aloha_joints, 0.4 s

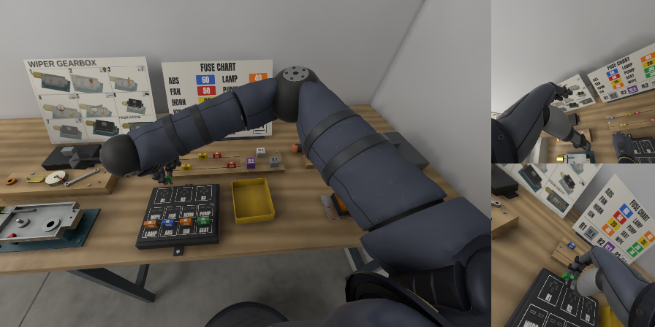R joints 98 2 -102 95 61 -90 111, 522 70 85, 2 -1 -100, 96 -27 2, 4, tips 15 37 124, 24 55 126, 6 56 125, -10 42 57, -22 41 52. L joints 135 7 -87 44 93 -98 37, 587 60 523, 0 0 -100, -100 0 0, 96, tips 15 12 123, 21 -106 124, 4 -106 125, -13 -107 122, -28 -104 102. Torso joints 656. Base. Head -20 47. Camera 125 -27 507, 64 -23 -73, -34 -94 0
[2.350, 0.118, -1.522, 0.761, 1.617, -1.712, 0.649, 1.00, 0.015, 0.012, 0.123, 0.021, -0.106, 0.124, 0.004, -0.106, 0.125, -0.013, -0.107, 0.122, -0.028, -0.104, 0.102, 1.716, 0.041, -1.780, 1.656, 1.064, -1.579, 1.930, 0.04, 0.015, 0.037, 0.124, 0.024, 0.055, 0.126, 0.006, 0.056, 0.125, -0.010, 0.042, 0.057, -0.022, 0.041, 0.052, 0.656, 0.000, 0.000, 0.000, -0.350, 0.821]

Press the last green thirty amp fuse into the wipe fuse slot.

[2.352, 0.110, -1.522, 0.745, 1.616, -1.713, 0.642, 1.00, 0.015, 0.012, 0.123, 0.021, -0.106, 0.124, 0.004, -0.106, 0.125, -0.013, -0.107, 0.122, -0.028, -0.104, 0.102, 1.632, -0.071, -1.703, 1.724, 1.017, -1.751, 2.051, 0.00, 0.017, 0.054, 0.117, 0.022, 0.046, 0.122, 0.006, 0.048, 0.121, -0.011, 0.043, 0.056, -0.022, 0.042, 0.051, 0.654, 0.000, 0.000, 0.000, -0.350, 0.820]
